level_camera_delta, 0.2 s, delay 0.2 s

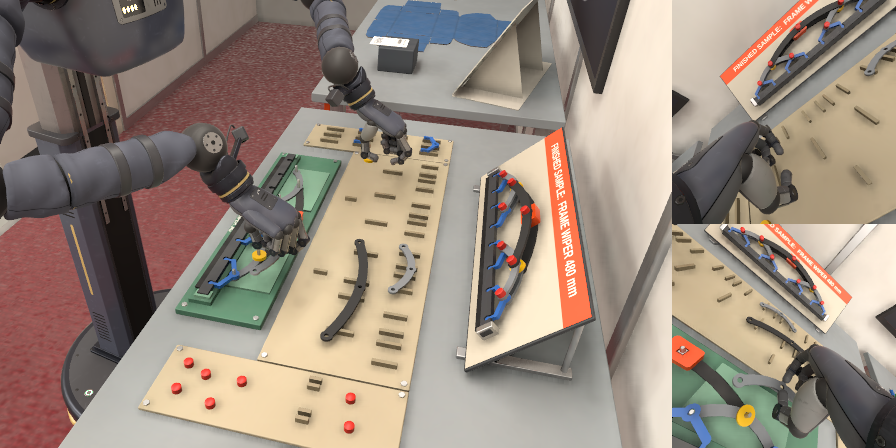R -85 609 766, 1 100 0, 97 -1 -23, 4, tips 17 33 106, 18 59 108, 7 45 63, -10 43 56, -22 42 51. L 112 608 1075, 0 100 -3, -96 1 28, 13, tips 17 -27 106, 17 -67 108, 6 -43 74, -10 -40 66, -21 -39 59. Camera 658, 1 58 81, 100 -2 0

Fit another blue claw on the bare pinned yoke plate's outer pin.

R462511532500500501496t501503499i501495498m500500500r500500500l500500500 L574506587502498500501t500500501i500500500m500500500r500500500l499500499
